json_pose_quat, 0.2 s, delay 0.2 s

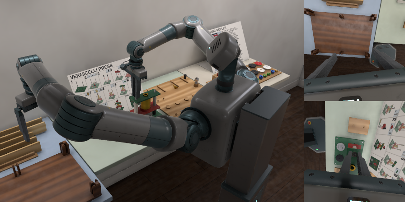R 562 -57 192, 0 0 -100, 98 -22 0, 20. L 501 520 340, 0 0 -100, 0 -100 0, 128. Base. Camera -373 969 1080, 52 -65 -56, -77 -64 3
{"right": {"position": [0.562, -0.057, 0.192], "rotation": [0.001, -0.781, -0.625, 0.001], "gripper": 0.020}, "left": {"position": [0.501, 0.520, 0.340], "rotation": [0.001, 1.000, 0.000, -0.001], "gripper": 0.128}, "base": [0.000, 0.000, 0.000]}

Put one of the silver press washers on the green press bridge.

{"right": {"position": [0.562, -0.057, 0.175], "rotation": [0.001, -0.781, -0.625, 0.000], "gripper": 0.014}, "left": {"rotation": [0.000, 1.000, 0.000, -0.001]}}
